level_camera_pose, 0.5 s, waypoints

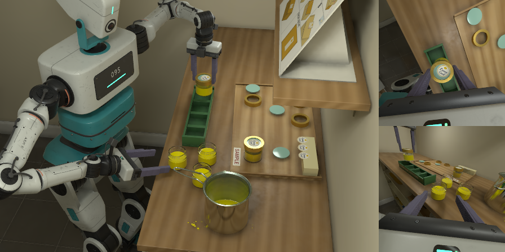R -119 1220 1373, 80 34 49, 52 -1 -85, 92. L 47 1153 1794, 1 100 0, 93 -1 -36, 70. Base. Camera 1290, -1 61 79, 100 1 0
R470805593580534549552499415092 L512788699501600500593499464070 B500500500

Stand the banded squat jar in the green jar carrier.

L512788699501600500593499464061 B500500519
